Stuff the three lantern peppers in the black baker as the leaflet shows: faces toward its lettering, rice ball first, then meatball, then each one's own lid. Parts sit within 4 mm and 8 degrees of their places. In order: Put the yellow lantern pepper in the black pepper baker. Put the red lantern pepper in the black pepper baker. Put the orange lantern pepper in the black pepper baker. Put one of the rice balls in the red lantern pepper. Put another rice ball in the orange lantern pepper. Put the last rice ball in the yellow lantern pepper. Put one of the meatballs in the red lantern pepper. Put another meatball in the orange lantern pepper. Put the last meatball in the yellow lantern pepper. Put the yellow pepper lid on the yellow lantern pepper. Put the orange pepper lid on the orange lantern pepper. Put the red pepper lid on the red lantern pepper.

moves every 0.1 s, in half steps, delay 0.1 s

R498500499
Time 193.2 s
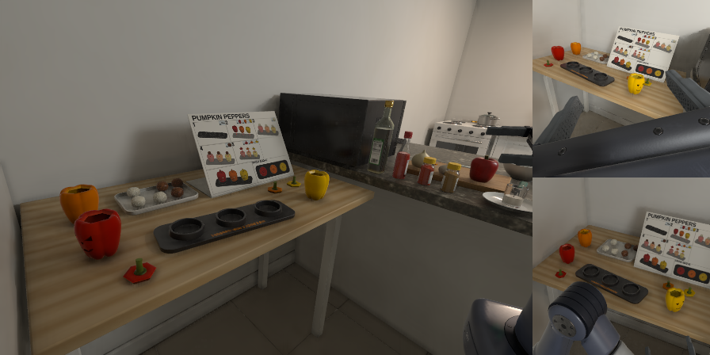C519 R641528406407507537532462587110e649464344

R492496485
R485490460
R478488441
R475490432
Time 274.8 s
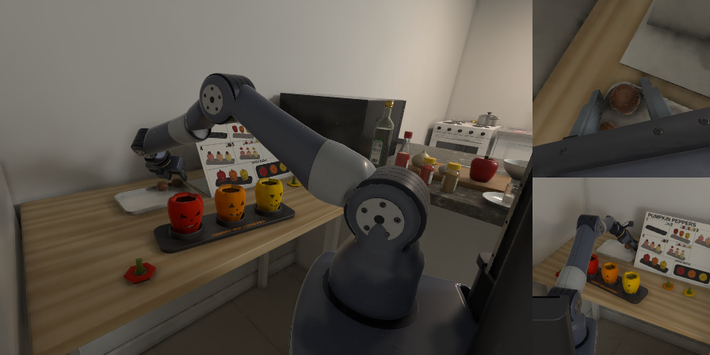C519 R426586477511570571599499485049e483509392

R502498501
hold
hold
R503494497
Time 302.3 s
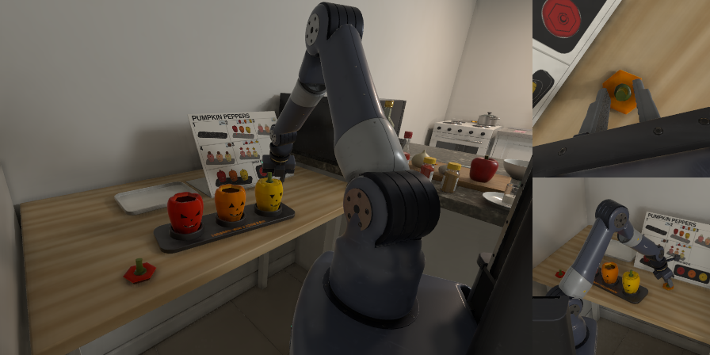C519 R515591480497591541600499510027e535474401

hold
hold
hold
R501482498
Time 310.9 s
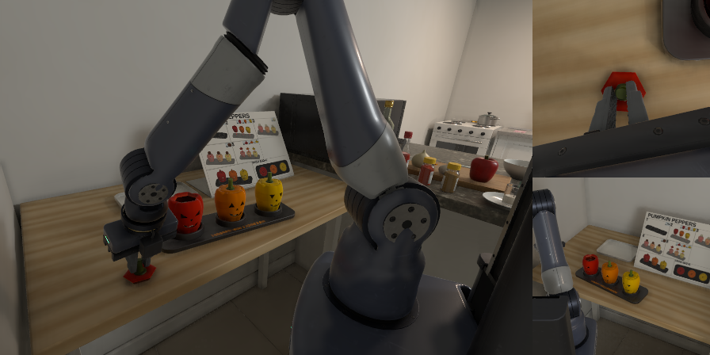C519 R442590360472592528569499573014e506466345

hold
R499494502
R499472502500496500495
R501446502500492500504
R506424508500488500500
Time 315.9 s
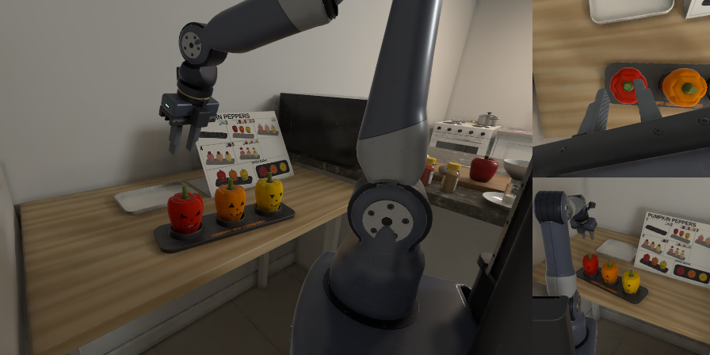C519 R455540399470592526563499578034e544454350

hold
hold
hold
hold
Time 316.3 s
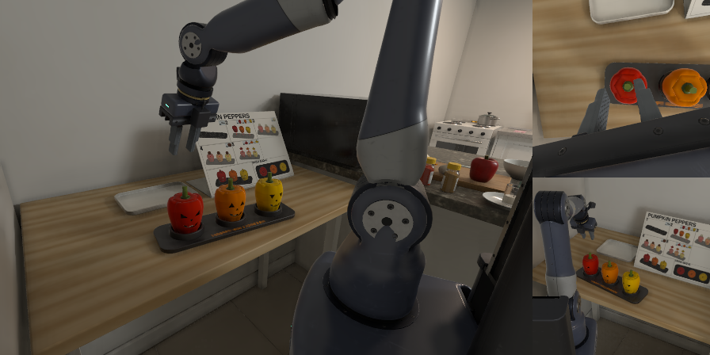C519 R455540399470592526563499578034e544454350

done
